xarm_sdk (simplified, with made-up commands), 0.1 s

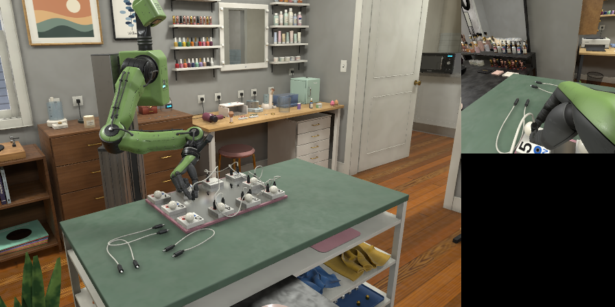R 376 -565 941, 42 -41 -81, -66 -75 4, 0, tips 14 36 125, 16 58 126, 7 45 65, -10 42 58. Base. Camera 658 -1635 1415, -14 95 -29, 99 14 -2
arm.set_servo_cartesian([375.6, -565.3, 940.8, 176.9, -36.0, -39.3])
arm.set_gripper_position(2)
arm.move_thumb(13.7, 36.2, 124.8)
arm.move_index(15.7, 58.0, 126.2)
arm.move_middle(6.9, 44.9, 65.2)
arm.move_ring(-10.2, 41.9, 57.8)
base.move(0.0, 0.0, 0.0)

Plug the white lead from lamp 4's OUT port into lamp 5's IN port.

arm.set_servo_cartesian([373.8, -566.5, 928.5, 176.8, -35.5, -38.3])
arm.set_gripper_position(0)
arm.move_thumb(15.7, 46.0, 122.0)
arm.move_index(16.9, 48.3, 123.3)
arm.move_middle(6.9, 44.8, 64.6)
arm.move_ring(-10.2, 42.4, 57.2)
base.move(-0.1, 0.0, 0.0)
